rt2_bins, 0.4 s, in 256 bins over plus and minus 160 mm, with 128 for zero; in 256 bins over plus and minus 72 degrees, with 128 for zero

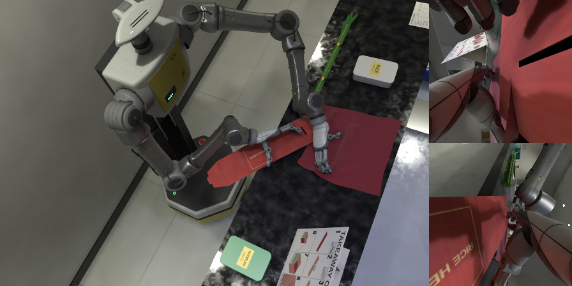R 587 -9 23, 75 -21 -63, 34 94 8, 104, tips 6 -39 114, 25 142 112, 7 143 112, -12 143 108. L 768 64 -4, 71 2 -71, -9 99 -6, 104, tips 6 39 114, 25 -142 112, 7 -143 112, -11 -143 108. Base. Camera 846 -623 1451, -34 33 -88, 88 45 -17

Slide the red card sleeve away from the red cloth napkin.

0 119 144 111 126 128 123 0 128 128 128 128 128 128 128 128 128 128 128 128 128 128 128 128 128 128 0 128 128 128 128 128 128 128 128 128 128 128 128 128 128 128
